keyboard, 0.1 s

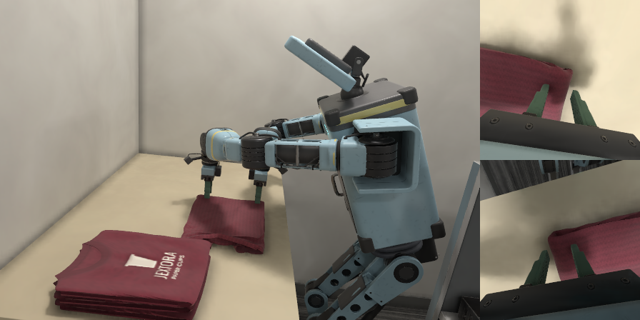R 118 567 1278, -1 100 1, -7 0 -100, 41. L -77 566 1288, 0 100 0, 6 0 100, 41. Base. Camera 617, 3 31 95, 100 -9 0

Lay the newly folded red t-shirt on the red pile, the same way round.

R> f5 L> f5
